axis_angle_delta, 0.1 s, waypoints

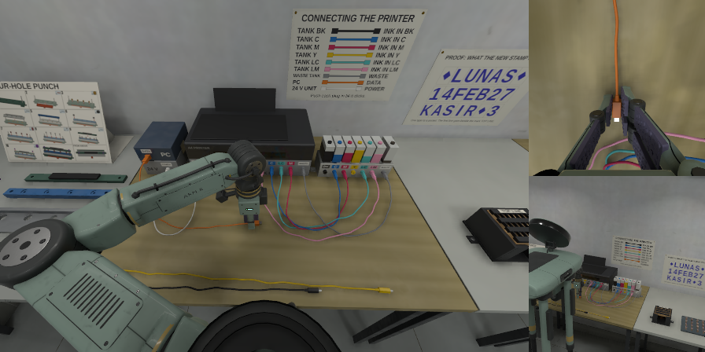R 596 40 17, 0 0 -100, 100 6 0, 12. Base. Head 0 45. Camera 237 0 572, 71 0 -71, 0 -100 0

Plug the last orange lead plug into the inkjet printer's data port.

position: 0.7 0.8 3.8; rotation: 0.00 0.00 1.00 7.0; gripper: 0.0
base: 0.0 0.0 0.0
head: 0.5 -0.1
